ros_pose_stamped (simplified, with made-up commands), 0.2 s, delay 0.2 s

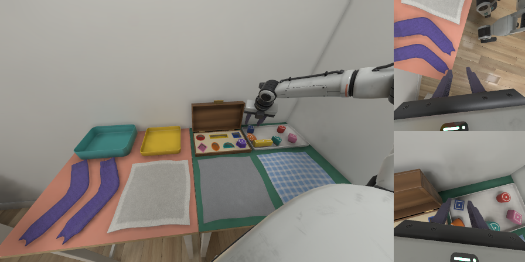R 489 -606 850, 32 -34 -88, -74 -67 0, 50. L 400 300 934, 0 0 -100, -100 0 0, 44. Base. Head -31 39. Camera 143 -44 1273, 66 -40 -64, -51 -86 0
right_pose: {position: {x: 0.4889, y: -0.6060, z: 0.8500}, orientation: {x: 0.887, y: -0.393, z: 0.221, w: 0.096}}
right_gripper: {position: 0.0505}
left_pose: {position: {x: 0.4001, y: 0.3002, z: 0.9342}, orientation: {x: 0.709, y: -0.705, z: -0.001, w: 0.001}}
left_gripper: {position: 0.0441}
base: {forward: 0.0000, left: 0.0000, turn_left: 0.000}
head: {pan: -0.539, tilt: 0.689}

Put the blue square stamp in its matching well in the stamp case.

right_pose: {position: {x: 0.4868, y: -0.6063, z: 0.8352}, orientation: {x: 0.888, y: -0.393, z: 0.221, w: 0.096}}
left_pose: {position: {x: 0.4001, y: 0.3001, z: 0.9342}, orientation: {x: 0.709, y: -0.705, z: -0.001, w: 0.001}}
base: {forward: 0.0000, left: -0.0001, turn_left: 0.000}
